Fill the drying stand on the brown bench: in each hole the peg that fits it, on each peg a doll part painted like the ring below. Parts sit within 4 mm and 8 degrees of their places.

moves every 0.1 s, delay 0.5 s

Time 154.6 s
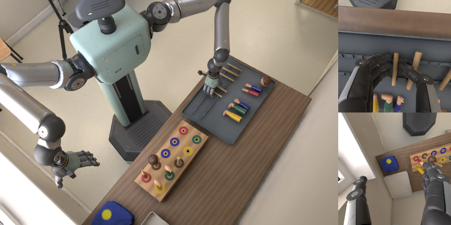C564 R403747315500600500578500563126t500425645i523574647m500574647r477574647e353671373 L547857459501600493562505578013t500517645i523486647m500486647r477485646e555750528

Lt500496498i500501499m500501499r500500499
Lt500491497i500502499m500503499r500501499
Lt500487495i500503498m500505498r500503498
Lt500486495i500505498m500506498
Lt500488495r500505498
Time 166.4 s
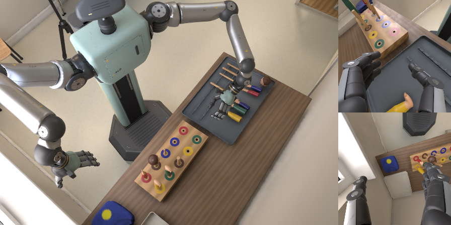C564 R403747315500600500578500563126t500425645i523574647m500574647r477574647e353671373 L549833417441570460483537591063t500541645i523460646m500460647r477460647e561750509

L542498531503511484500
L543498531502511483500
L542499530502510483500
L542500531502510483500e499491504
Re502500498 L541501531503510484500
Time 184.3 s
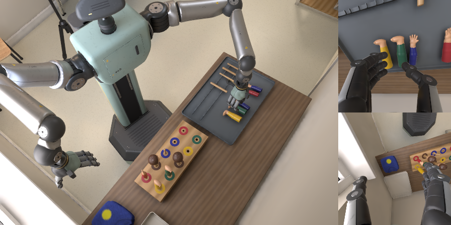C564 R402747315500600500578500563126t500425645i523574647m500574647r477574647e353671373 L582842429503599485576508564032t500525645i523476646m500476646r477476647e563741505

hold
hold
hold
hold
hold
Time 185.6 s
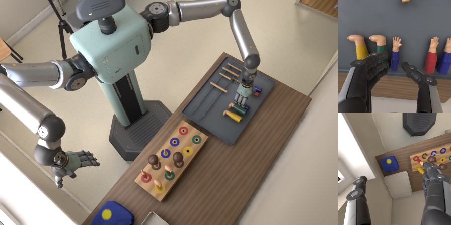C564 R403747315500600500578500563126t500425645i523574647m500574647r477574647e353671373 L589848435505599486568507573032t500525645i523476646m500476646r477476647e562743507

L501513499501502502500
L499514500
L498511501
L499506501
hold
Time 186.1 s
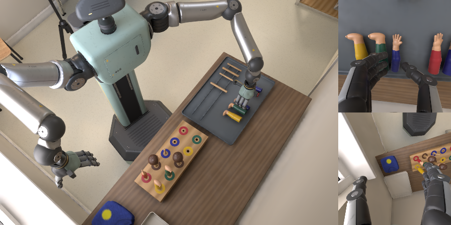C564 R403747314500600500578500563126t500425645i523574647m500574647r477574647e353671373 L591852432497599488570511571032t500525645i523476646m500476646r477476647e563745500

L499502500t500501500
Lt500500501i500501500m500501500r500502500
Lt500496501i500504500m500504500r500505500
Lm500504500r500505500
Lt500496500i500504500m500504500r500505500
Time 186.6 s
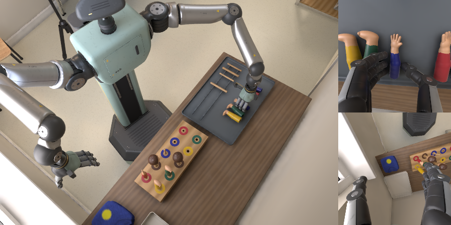C564 R402747315500600500578500563126t500425645i523574647m500574647r477574647e353671373 L591856433497599488570511570031t500524644i523476646m500476646r477476647e563747498

Lt500495500i500504500m500504500r500505500
Lt500495500i500504500m500504500r500505500
Lt500501500i500505500m500504500r500501500
Lt500499500i500501500m500499500r500501499
Lt500494498i500502499m500502499r500504498
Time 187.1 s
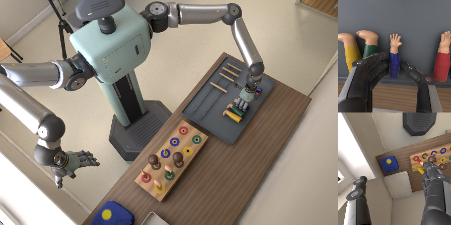C564 R402747315500600500578500563126t500425645i523574647m500574647r477574647e353671373 L591856433497599489570510570024t500521645i523480646m500480646r477481647e563747498

Lt500488496i500504498m500504498r500506498
Lt500485495i500506498m500507498r500508498
L498498500
L498494500i500507498
L499488500r500508497
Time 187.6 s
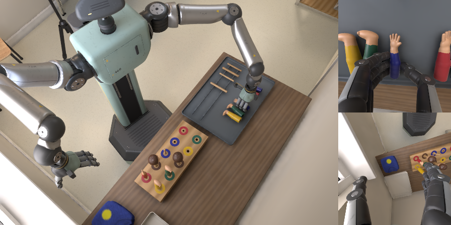C564 R402747315500600500578500563126t500425645i523574647m500574647r477574647e353671373 L591856432497599489570510570022t500521645i523481647m500481646r477483647e563747498

L499484501
L499488501
hold
hold
hold
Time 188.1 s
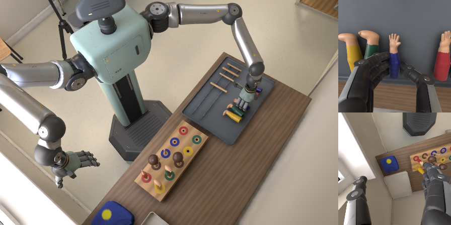C564 R403747315500600500578500563126t500425645i523574647m500574647r477574647e353671373 L591854432497599488570511570019t500519644i523481646m500482646r477483647e563746499

hold
L492492496500497504500
L485485491500494509500
L478482486499491513500e503495488
L472481482499490515500
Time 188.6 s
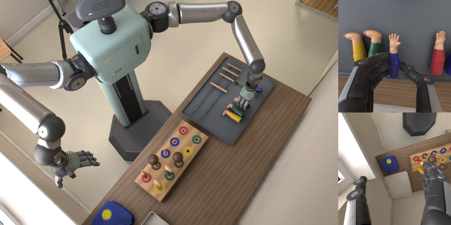C564 R403747315500600500578500563126t500425645i523574647m500574647r477574647e353671373 L591852432497599488570511570019t500519644i523481646m500482646r477483647e563745500

L468482480499490515500
L467484480499490516500
L466486480499490516500
L466487479499490516500
L465488479499490516500
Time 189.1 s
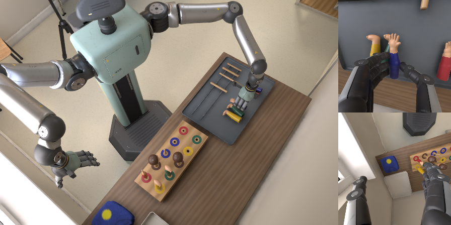C564 R403747315500600500578500563126t500425645i523574647m500574647r477574647e353671373 L581845426481597486558523578019t500519644i523481646m500482646r477483647e564743497

L466489480499489516500
L465489480499489516500
L464490480499490516500e499508498
L465490481499490516500
L465490481498490516500
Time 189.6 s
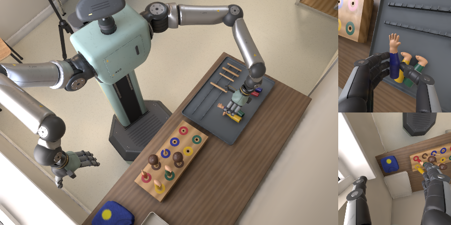C564 R402747315500600500578500563126t500425645i523574647m500574647r477574647e353671373 L562837415457588479534537587019t500519644i523481646m500482646r477483647e564746493

L465491481498490516500
L464491481499489516500
L464491480499489516500
L465492480498490515500
L464492480498490515500
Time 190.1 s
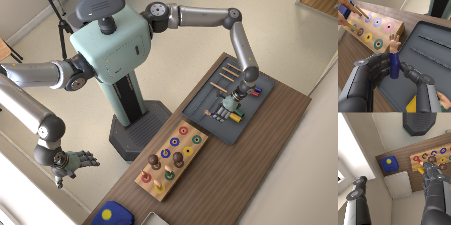C564 R402747315500600500578500563126t500425645i523574647m500574647r477574647e353671373 L543832404438572469504543590019t500519644i523481646m500482646r477483647e563752494

L463492480498489516500e494519506
L464493480498489516500
L465493480498489516500
L463494480499489516500
L464494479499490515500
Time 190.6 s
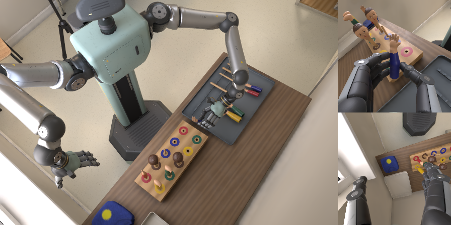C564 R402747315500600500578500563126t500425645i523574647m500574647r477574647e353671373 L523827393427551455474540588019t500519644i523481646m500482646r477483647e561762498

L464495478498490515500
L464496478498489516500
L465497477499489516500
L467498476499489515500e482531490
L471500478499490514500e481529489
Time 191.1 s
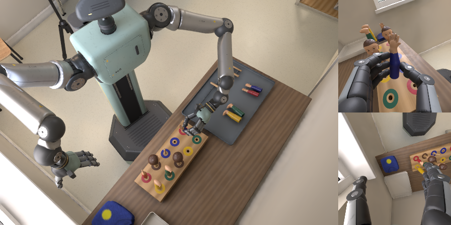C564 R402747315500600500578500563126t500425645i523574647m500574647r477574647e353671373 L503823382425529440447529580019t500519644i523481646m500482646r477483647e556774499

L477502481499491512500e480527490
L483503486499493509500e483521492
L489502490499495507500
L495501495
L497500498499499501500
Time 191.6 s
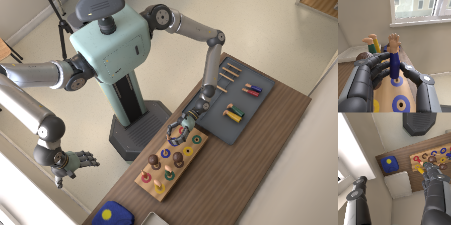C564 R402747314500600500578500563126t500425645i523574647m500574647r477574647e353671373 L484822368434506425426510566019t500519644i523481646m500482646r477483647e546791495

L499501500
hold
hold
hold
hold
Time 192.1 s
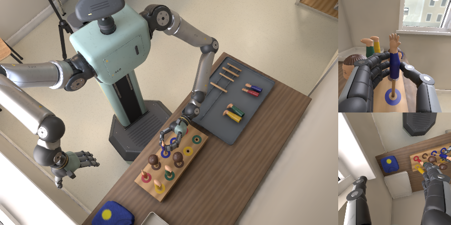C564 R402748314500600500578500563126t500425645i523574647m500574647r477574647e353671373 L479823364439500421421504561019t500519644i523481646m500482646r477483647e540798493

hold
L500500502
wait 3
L501500502
L501502502
L500504502
L500505502
L500505502
hold
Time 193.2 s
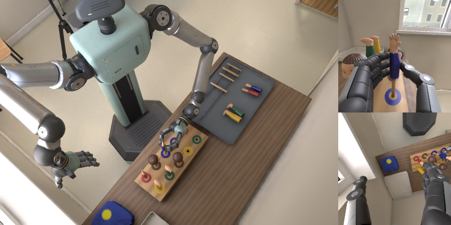C564 R402748314500600500578500563126t500425645i523574647m500574647r477574647e353671373 L479824364439500421421504561019t500519644i523481646m500482646r477483647e540798493

L499501501
L500501500
L500501501
L500501501
L500502501
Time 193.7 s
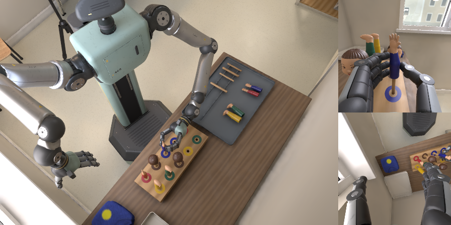C564 R402748314500600500578500563126t500425645i523574647m500574647r477574647e353671373 L480826365439500421421504561019t500519644i523481646m500482646r477483647e540799493

L500503501
L500504501
L500505502
L500505502
L499505502
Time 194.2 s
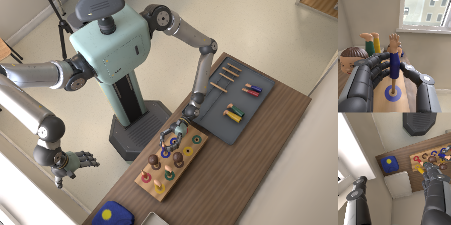C564 R402747314500600500578500563126t500425645i523574647m500574647r477574647e353671373 L479827364439500421421504561019t500519644i523481646m500482646r477483647e539800493

L499505501
L500505501
L500505502
L499505502
L499504501
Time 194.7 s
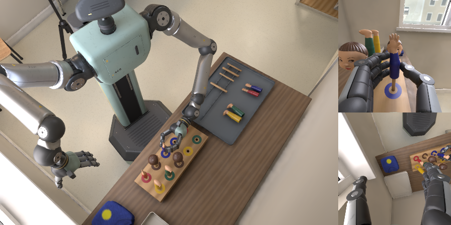C564 R402747314500600500578500563126t500425645i523574647m500574647r477574647e353671373 L479831365439500421421504561019t500519644i523481646m500482646r477483647e538800493

L500502501
hold
L500499501
hold
hold
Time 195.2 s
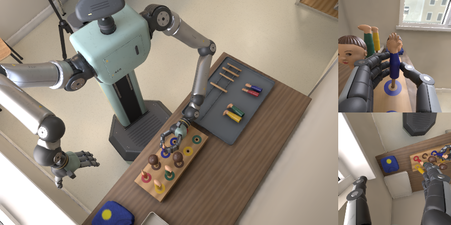C564 R402747314500600500578500563126t500425645i523574647m500574647r477574647e353671373 L479833365439500421421504561019t500519644i523481646m500482646r477483647e537801492

hold
hold
hold
Lt500492497i500505498m500504498r500505498
Lt500498500i500501500m500501500r500501500
Lt500501500i500499500m500499500r500499500
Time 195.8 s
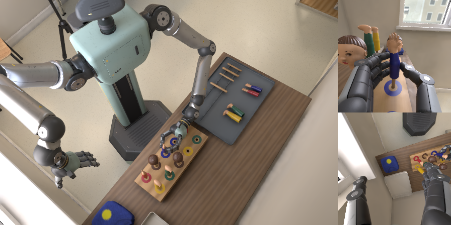C564 R402747314500600500578500563126t500425645i523574647m500574647r477574647e353671373 L479833365439500421421504561019t500519644i523481646m500482646r477483647e537801492

hold
Lt500501500i500499500m500499500r500499500
Li500499500m500499500r500499500
Lt500504500i500496500m500496500r500496500
Lt500506500i500495500m500495500r500494500
L500499502t500505500i500496500
hold
Lt500501500
hold
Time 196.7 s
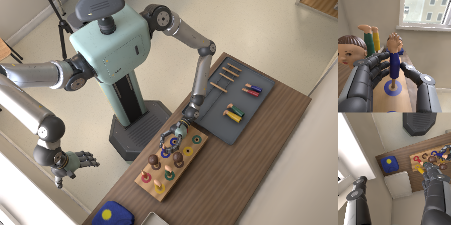C564 R402747314500600500578500563126t500425645i523574647m500574647r477574647e353671373 L479833365439500421421504561024t500521645i523479647m500480647r477481647e537801492

L501499502t500502500i500499500m500498500r500498500
L504499506500501499500
L507499511501502497500i500499500
L512498518501505492500
L517497525501508488500
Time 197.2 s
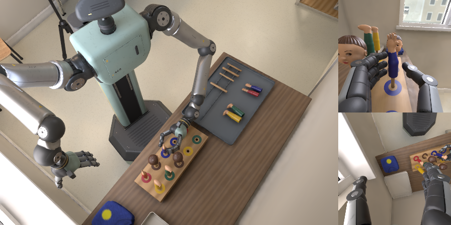C564 R402747314500600500578500563126t500425645i523574647m500574647r477574647e353671373 L479833365439500421421504561033t500526645i523475647m500476647r477476647e537801492

L522496530502510486500
L523496534503511485500t500497500i500503500m500502500r500504500
L524495535502511484500t500495500i500506500m500505500r500506500
L524496535502511484500t500495500
L524497535503511484500t500495500i500505500m500505500r500505500e517464511
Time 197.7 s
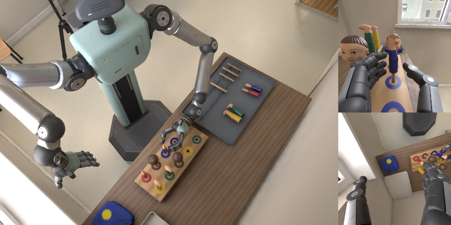C564 R402748314500600500578500563126t500425645i523574647m500574647r477574647e353671373 L484833370435506424425510565037t500528645i523474647m500474647r477474647e543794497

L524497535503511484500t500498500i500501500m500501500r500502500
L523498534502512484500t500494498i500503499m500503499r500504499
L522499534502512484500t500498500i500501500m500502500r500501500
L523500535503511484500t500497499i500502499r500503499
L523501535503511484500t500501501i500500501m500499501r500499500
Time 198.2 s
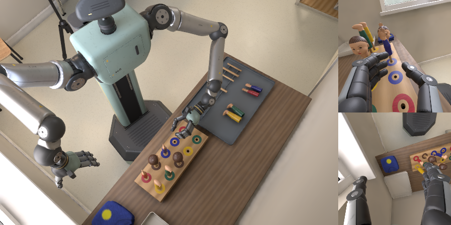C564 R402747315500600500578500563126t500425645i523574647m500574647r477574647e353671373 L497831388427529438444526579029t500524645i523479647m500478647r477479647e555776505

L522501534502511484500t500500501i500501500m500500501r500501500
L522501534502512484500i500500501m500501500r500499500
L522502534503511484500
L522503534503511484500
L521504534503511484500
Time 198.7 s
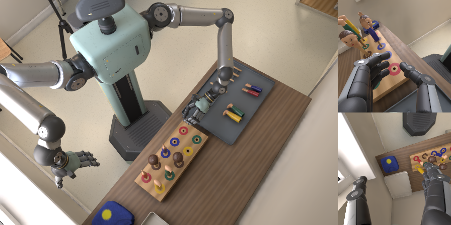C564 R402747315500600500578500563126t500425645i523574647m500574647r477574647e353671373 L512832408429555456473537589022t500520644i523482646m500481647r477482646e558762512

L521505533503511484500i500500499
L522506534503511484500
L521506534502511484500
L520507534502511483500
L521507534503511484500
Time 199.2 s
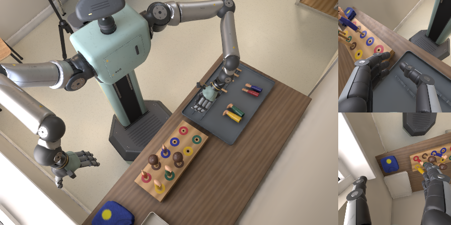C564 R402747315500600500578500563126t500425645i523574647m500574647r477574647e353671373 L525834427441576471503537593022t500520645i523482647m500481647r477481646e559753518

L521508533503511484500
L520510533503511484500
L519511533503510484500
L519512531502510484500
L516512528502510486500
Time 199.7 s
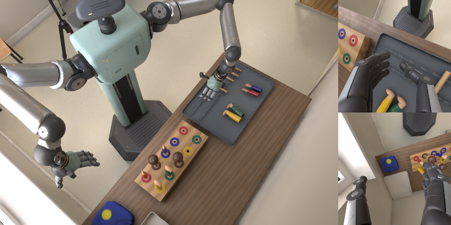C564 R402747315500600500578500563126t500425645i523574647m500574647r477574647e353671373 L538838445463591484532529590022t500520645i523482646m500481647r477481646e556748526

L513511523502508488500
L509509516501506491500
L506507511501504493500
L502503506
L500501503
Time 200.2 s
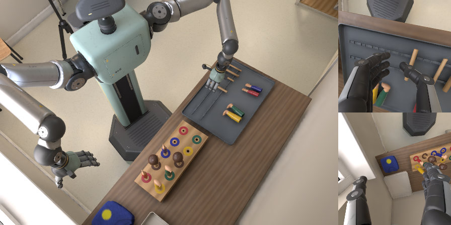C564 R402747315500600500578500563126t500425645i523574647m500574647r477574647e353671373 L550844462489599493556512582022t500520645i523482646m500481647r477481646e552745535

hold
L500500501
hold
hold
hold
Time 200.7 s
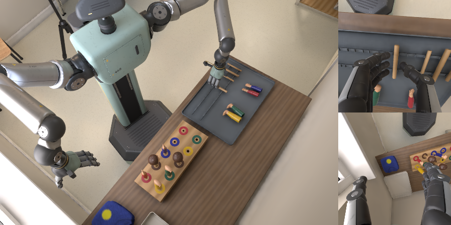C564 R403747315500600500578500563126t500425645i523574647m500574647r477574647e353671373 L554848467498600495562505578022t500520645i523482646m500481647r477481646e551744537

hold
L498499500
L498499499
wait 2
L500507500
L500514500
L499517500
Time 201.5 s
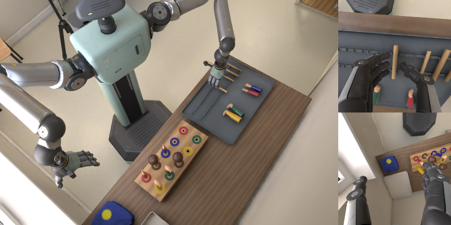C564 R403747315500600500578500563126t500425645i523574647m500574647r477574647e353671373 L554848467498600495562505578022t500520645i523482646m500481647r477481646e551744537

L499515500
L499511501
L499505501
L499502501
hold
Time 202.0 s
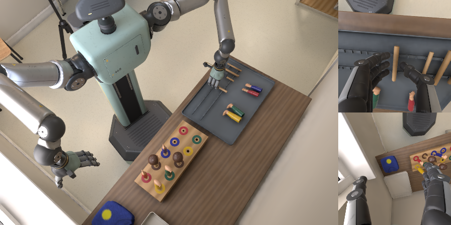C564 R403747315500600500578500563126t500425645i523574647m500574647r477574647e353671373 L554853467498600495562505578022t500520645i523482646m500481647r477481646e552746536

hold
Lt500497500i500501500m500502500r500501500
Lt500494500i500504500m500505500r500505500
Lm500505500
Lt500494500i500504500m500505500r500505500
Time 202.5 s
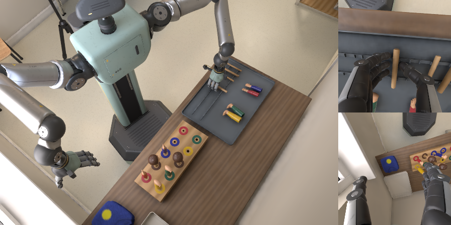C564 R403747315500600500578500563126t500425645i523574647m500574647r477574647e353671373 L554856467498600495562505578021t500520645i523482646m500481647r477481646e552747535

L499499500t500494500i500504500m500505500r500505500
Lt500499499i500504500m500505500r500505500
Lt500500499i500504500m500501500r500505500
Lt500495498i500501500m500502499r500501500
Lt500489496i500501499m500503498r500501499
Lt500484494i500503498m500506497r500503498
Li500505497r500505497
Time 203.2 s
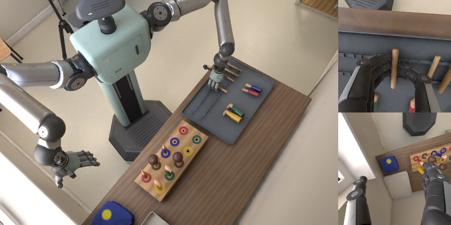C564 R403747315500600500578500563126t500425645i523574647m500574647r477574647e353671373 L554856467498600495562505578010t500515646i523487647m500487647r477488647e552747535

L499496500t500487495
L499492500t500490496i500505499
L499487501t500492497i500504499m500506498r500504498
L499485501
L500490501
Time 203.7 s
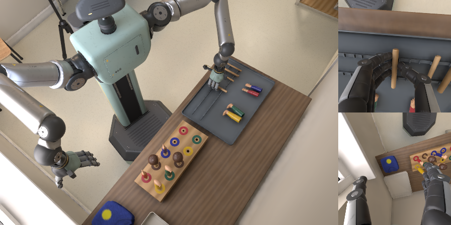C564 R403747315500600500578500563126t500425645i523574647m500574647r477574647e353671373 L554856467498600495562505578008t500513645i523487646m500487647r477488647e552747535

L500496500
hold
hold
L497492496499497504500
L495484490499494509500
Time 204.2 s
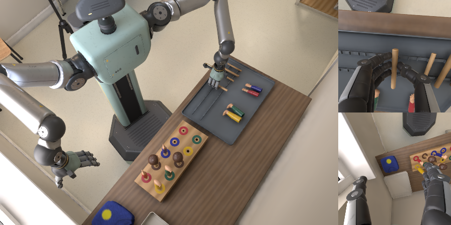C564 R402747315500600500578500563126t500425645i523574647m500574647r477574647e353671373 L554851467498600494562505578008t500513645i523486646m500487647r477488646e551745536

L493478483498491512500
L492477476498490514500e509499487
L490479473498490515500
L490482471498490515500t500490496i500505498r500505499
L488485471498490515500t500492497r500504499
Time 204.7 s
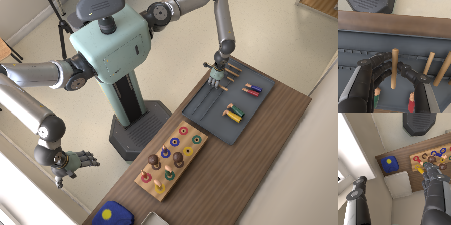C564 R403747315500600500578500563126t500425645i523574647m500574647r477574647e353671373 L553849466494600494559509580008t500513645i523486646m500487647r477488646e552745536

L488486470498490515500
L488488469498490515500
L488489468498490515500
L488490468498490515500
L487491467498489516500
